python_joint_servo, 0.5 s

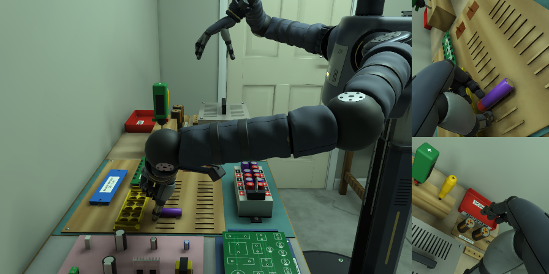R joints 100 47 -71 121 -107 98 -110, 484 -156 287, 0 0 -100, 100 0 0, 96, tips 15 -12 123, 21 106 124, 4 106 125, -13 107 122, -28 104 102. L joints 67 60 -76 64 122 -65 -101, 591 396 16, 28 1 -96, -6 100 0, 12, tips 15 -28 125, 15 -67 125, 6 -43 74, -10 -40 66, -22 -39 59. Torso joints 689. Base. Camera 443 1026 430, 6 -93 -35, -100 -6 1
right.servo_j([1.742, 0.822, -1.245, 2.120, -1.860, 1.706, -1.915])
right.gripper.move(0.096)
right.move_thumb(0.015, -0.012, 0.123)
right.move_index(0.021, 0.106, 0.124)
right.move_middle(0.004, 0.106, 0.125)
right.move_ring(-0.013, 0.107, 0.122)
right.move_little(-0.028, 0.104, 0.102)
left.servo_j([1.173, 1.042, -1.334, 1.124, 2.126, -1.126, -1.760])
left.gripper.move(0.012)
left.move_thumb(0.015, -0.028, 0.125)
left.move_index(0.015, -0.067, 0.125)
left.move_middle(0.006, -0.043, 0.074)
left.move_ring(-0.010, -0.040, 0.066)
left.move_little(-0.022, -0.039, 0.059)
torso.move(0.689)
base.move(0.000, 0.000, 0.000)

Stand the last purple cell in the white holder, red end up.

right.servo_j([1.742, 0.821, -1.246, 2.118, -1.860, 1.706, -1.916])
left.servo_j([1.171, 1.040, -1.334, 1.120, 2.126, -1.127, -1.762])
left.gripper.move(0.000)
left.move_thumb(0.015, -0.037, 0.125)
left.move_index(0.016, -0.059, 0.125)
